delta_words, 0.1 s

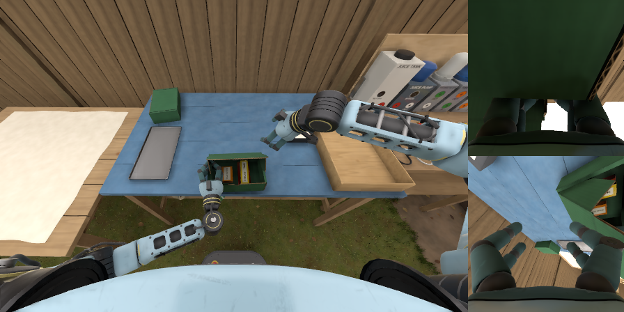R 136 396 386, -27 81 52, -51 34 -79, 68, tips 19 -42 127, 19 42 127, -19 43 128, -19 -42 128. L -94 533 334, -11 1 99, -99 11 -11, 0, tips 19 7 130, 19 -5 130, -19 -6 130, -19 6 128. Base. Head 0 54. Camera 1446, 0 81 58, 100 0 0

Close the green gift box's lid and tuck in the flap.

R left 45 up 1 near 9 tipnear 6 ccw 7 tipright 6t500499500i500500500m500500500r500500500 L down 1 away 1 tipaway 0t500472482i500537469m500539468r500466470 B500500500 E500500
